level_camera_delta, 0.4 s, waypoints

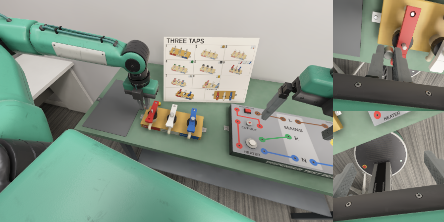R 286 260 167, 0 100 0, 90 0 -43, 110. L -88 426 359, -1 100 0, 97 0 -24, 15. Base. Head 25 52. Camera 548, 0 79 61, 100 0 0

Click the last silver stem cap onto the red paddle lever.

R500500500500500500500 L529503496500500499493 B500500500 E498499
